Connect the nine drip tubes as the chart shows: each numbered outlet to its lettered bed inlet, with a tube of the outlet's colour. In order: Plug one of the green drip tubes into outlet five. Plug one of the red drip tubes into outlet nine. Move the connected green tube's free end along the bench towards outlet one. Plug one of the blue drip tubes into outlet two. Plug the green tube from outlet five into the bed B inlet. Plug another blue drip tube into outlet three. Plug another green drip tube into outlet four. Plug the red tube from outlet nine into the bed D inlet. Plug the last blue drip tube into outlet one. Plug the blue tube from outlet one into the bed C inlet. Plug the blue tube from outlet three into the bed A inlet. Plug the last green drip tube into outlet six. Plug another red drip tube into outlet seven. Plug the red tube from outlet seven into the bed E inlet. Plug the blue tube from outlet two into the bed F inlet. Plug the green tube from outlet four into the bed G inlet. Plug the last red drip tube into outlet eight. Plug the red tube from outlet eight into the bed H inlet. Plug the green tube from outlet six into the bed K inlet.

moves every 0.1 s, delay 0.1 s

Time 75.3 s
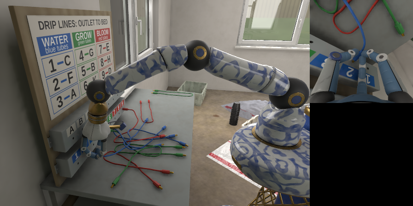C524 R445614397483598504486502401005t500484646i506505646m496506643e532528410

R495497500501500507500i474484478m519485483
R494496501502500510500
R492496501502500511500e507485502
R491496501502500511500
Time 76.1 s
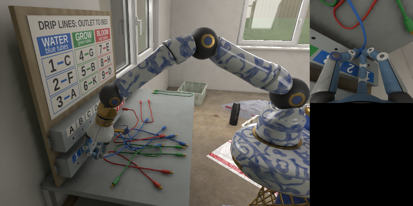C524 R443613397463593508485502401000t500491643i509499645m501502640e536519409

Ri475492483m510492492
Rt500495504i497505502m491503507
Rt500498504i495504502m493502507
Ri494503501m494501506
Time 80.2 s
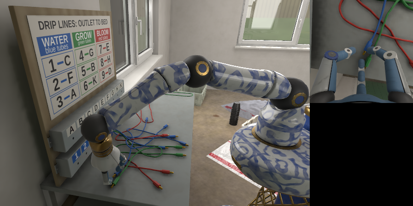C524 R461625385500593537587518454033t500476647i521512647m479512647e529538393

hold
hold
hold
R508499502
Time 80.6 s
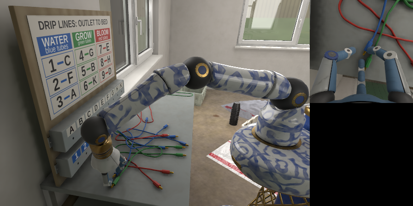C524 R461625385500593538587519454033t500476647i521512647m479512647e529538393

R515499503
R518499504
R518500505
R517500505
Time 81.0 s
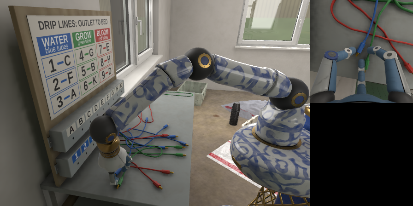C524 R468625387500593538587519454033t500476647i521512647m479512647e532530397

R514498503e504488509
R504494501
R494490499
R492488498499500500500
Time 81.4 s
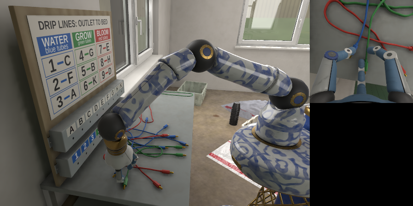C524 R470623387500593538587519454033t500476647i521512647m479512647e532527399

R494487499497499500500
R495487503492498499500
R497489506486496498500
R498491511482495499500
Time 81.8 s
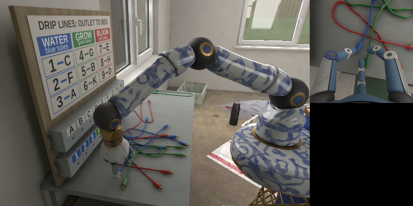C524 R468618388500596527588513455033t500476647i521512647m479512647e533524405

R499493512480495499500
R500495512482496499500
R500496511486496500500
R500497507492498500500
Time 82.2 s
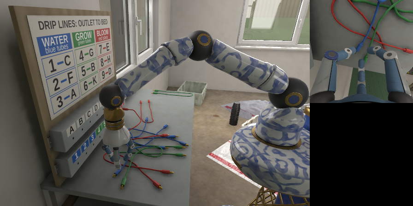C524 R468616392500600502591501459033t500476647i521512647m479512647e536521420

hold
hold
hold
R500509500
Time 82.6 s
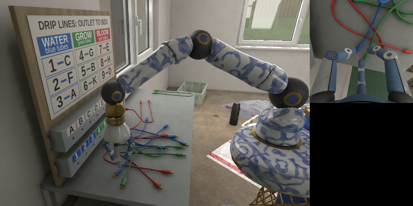C524 R468615392500600500591500460033t500476647i521512647m479512647e537521421

R500517499
R500522498
R500523498500501500500
R500520499
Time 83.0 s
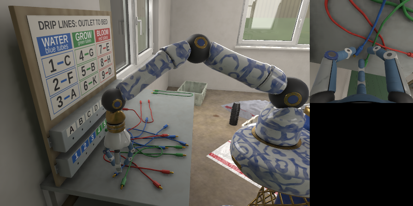C524 R467624392500600500591500459033t500476647i521512647m479512647e534526421

R500515500
R500508500
hold
Rt500505500i496498500m504497500
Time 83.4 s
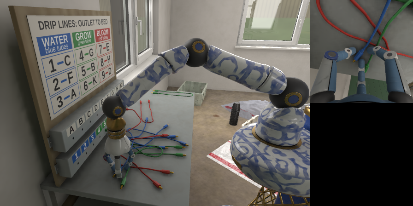C524 R467627392500600500591500459032t500476646i521512646m479512646e534528420

hold
hold
Rt500505500i496497500m504497500
Rt500505500i496498500m504498500
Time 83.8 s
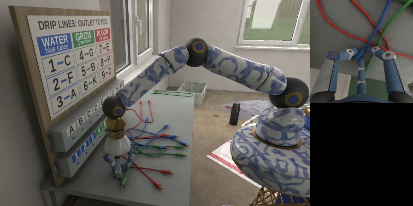C524 R467627392500600500591500459024t500481647i518510646m483510647e534528420

Rt500505500i496498500m504498500
Rt500505500i496498500m504497500
Rt500500499i496497500m500499500
Rt500501500i500499500m501499500
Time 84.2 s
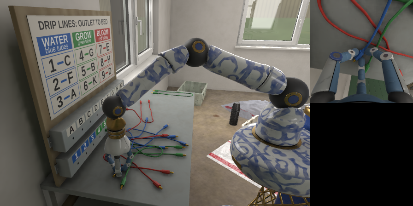C524 R467627392499600500591501459017t500484647i514509647m485509647e534527420

Rt500509496i491494495m511493494
Rt500518492i482490489m520489488
Rt500523487i475485481m526485481
Ri478486483m521486484
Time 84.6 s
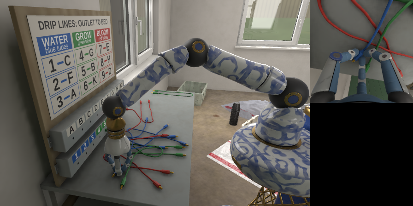C524 R467627392499600500591501459007t500485646i509507645m495507642e534528420

Ri480486484m516486487
R502501499
R502497499
R501492500
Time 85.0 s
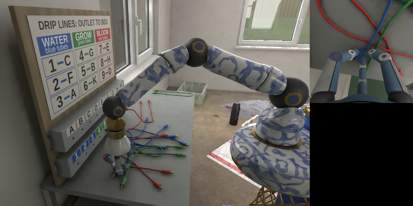C524 R467627392500600500591500459007t500485646i509507644m496507642e534527420

R500487500t500519490i483488487m512488490
R500487500t500515492i487490491m508490493
R500490500
R500494500
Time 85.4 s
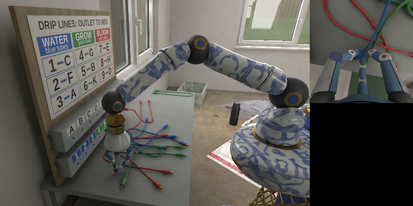C524 R467622392500600500591500459007t500485646i509507644m496507642e535525421

R500497500
hold
hold
R497497499500503500500
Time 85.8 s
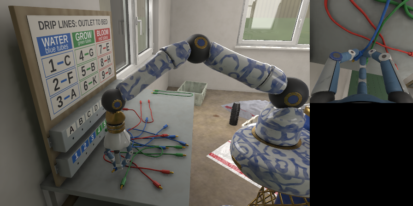C524 R467622392500600500591500459007t500485646i509507644m496507642e535524421

R494493498500506501500
R492492497500510502500
R491491497501515503500
R491491496501519504500
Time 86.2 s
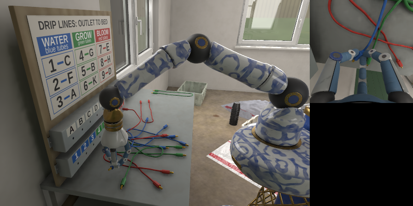C524 R464619391498600501584502446007t500485646i509507644m496507642e535524418

R491491497500523504500
R491491498499527505500
R489491499499530506500
R488492502498532507500
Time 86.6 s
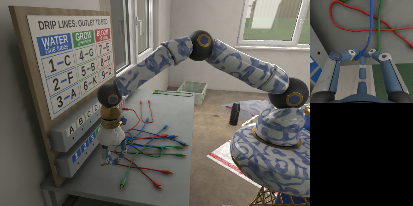C524 R460615390491600502557507418007t500485646i509507644m496507642e536520414

R488494506497533507500
R488497511497533507500e502496499
R489501512496532506500
R489503511496525505500
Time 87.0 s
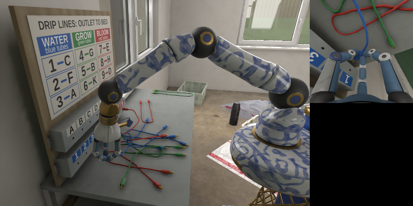C524 R454614394482598504511506401007t500485646i509507644m496507642e537519413

R488503507498516504500
R487503505499508502500
R487503503
R492502502
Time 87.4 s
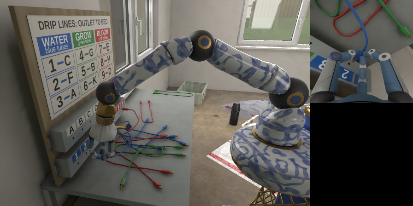C524 R449615397479598504495503400007t500485646i509507644m496507642e535522412

Rt500518491i484489489m511489492
Rt500520489i482487486m513487489
Rt500522488i479486484m515486487
Rt500519490i483488488m512488491
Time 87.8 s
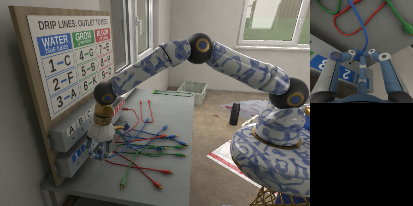C524 R448615397479598504496503400007t500485646i509507644m497507642e534523412

R499499500500501500500t500517492i486490490m509490493
R494499501500503500500t500517491i485490489m509489492
R491499502499504500500t500518491m510489492
R492500502499503500500
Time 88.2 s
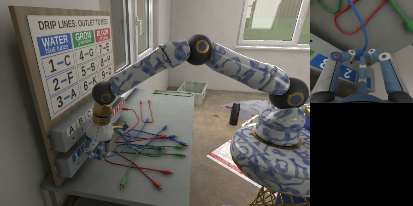C524 R446615397480598504492503400007t500485647i509507644m497507642e533525412

R494500501
R495499500501501502500t500519490i483489488m511488491
R495497501501500504500t500521488i480487485m514487488
R496496501501500506500t500520489i482488487m512488490
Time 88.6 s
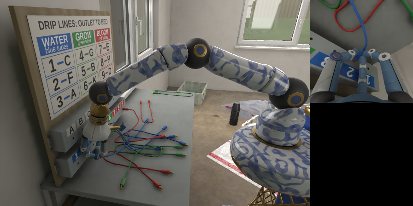C524 R444615397477597505491503400007t500485647i509507644m497507642e533526411

R495496501502500508500t500521489i480487486m513487489
R495496500502500510500t500523487i478486483m515486486
R494497500502500511500t500525486i476485482m516485485
R494497501502500510500
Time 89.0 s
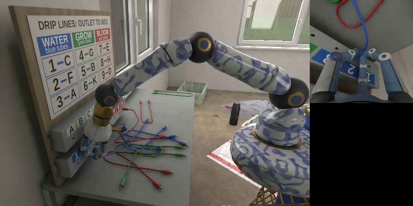C524 R443614398466594508490505401007t500485647i510507644m498507642e535520410

R493497501502500510500
R492498500502500510500
R493500500501500508500
R493500500501500508500
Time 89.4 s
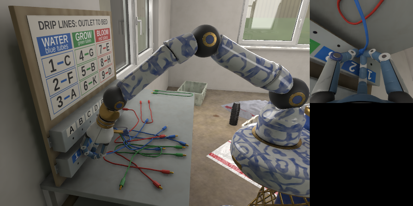C524 R442614398455589510489506401007t500485647i509508645m499507642e537516407

R492500500501499507500
hold
hold
R497501499
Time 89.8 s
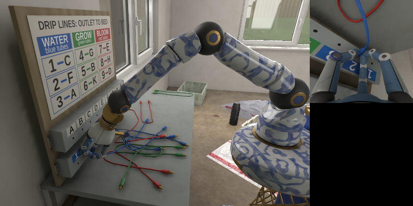C524 R441613398450586511489506401007t500485647i509508645m499507642e538515404

R500501498t500524486
Rt500518490i483488488m510491491
Rt500506496i496495497m497498500
R499500499t500498500i506501502m488503504
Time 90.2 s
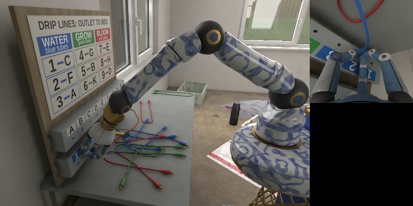C524 R441613398450586511489506401007t500485646i509508645m498507642e539514404

Rt500497500i507501502m488504504
Ri508501502m490502504
R500501500501499500500i507500502m493501503
R504500500503495499500i503500501m492501503
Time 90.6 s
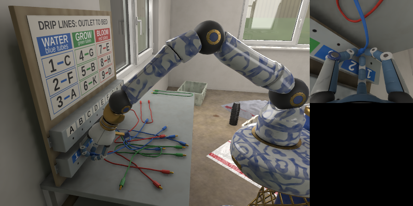C524 R441614397449585511490507401018t500481647i516509647m490508645e539514403

R508500500505491498500i499500500m492501502
R511500500506489498500
R512500500506489498500m500500499
R512500500506488497500
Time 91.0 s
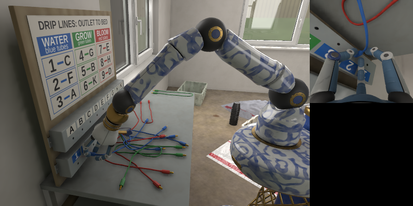C524 R446614397450586510505515401022t500481647i516509647m482509647e541511404

R511499500506489497500m502500500
R507500500504493498500m501500500
hold
R500500500500500500500
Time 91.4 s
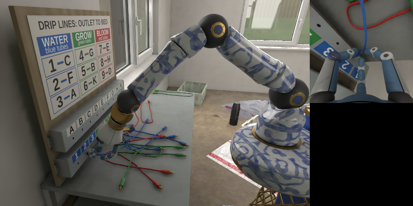C524 R449614397451587510516520403021t500481647i515509647m484509647e542510405

hold
hold
R499501501t500503500i497498500m502499500
R498502501t500505500i495497500m504498500
R498501501m504498500
